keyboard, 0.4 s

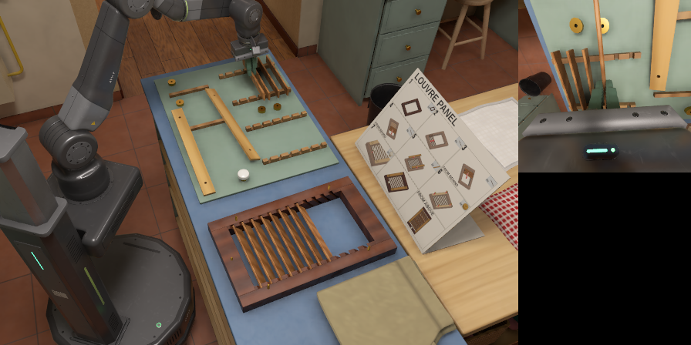R -20 1012 1291, 6 100 4, -93 7 -36, 5. Base. Camera 2001, 0 76 65, 100 0 0

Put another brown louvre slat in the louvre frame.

> d20 s91 i2 l5 x5
